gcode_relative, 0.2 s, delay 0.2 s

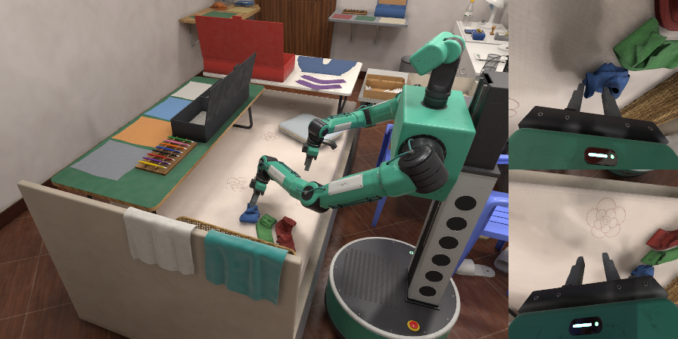R 483 -217 171, 16 5 -99, -22 97 1, 35. L 688 -4 46, 24 40 -88, -32 89 32, 35. Base. Camera 264 1228 1150, 26 -78 -57, -95 -32 0

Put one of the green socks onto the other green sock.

T2 G91 G1 X0.5 Y-0.4 Z0.0 A0.0 B0.0 C0.0 S35.3
